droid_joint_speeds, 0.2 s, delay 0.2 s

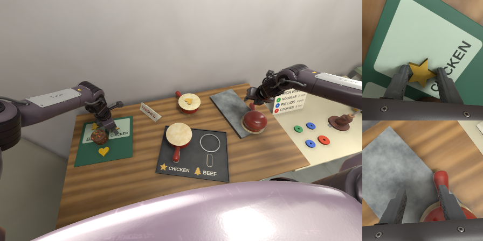R joints 87 77 -108 91 -45 -17 -53, 543 -495 121, 44 -17 -88, -44 -90 -5, 47. L joints 85 23 -126 55 -55 16 -120, 594 248 19, 1 0 -100, -93 -36 -1, 41. Torso joints 851. Base. Camera 126 -18 690, 54 -12 -83, -22 -97 0

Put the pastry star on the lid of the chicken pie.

[-0.03, 0.04, -0.02, -0.03, 0.07, 0.03, -0.15, 0.57, 0.00, 0.00, 0.00, 0.00, 0.00, 0.00, 0.00, 0.67, 0.000, 0.000, 0.000, 0.00]
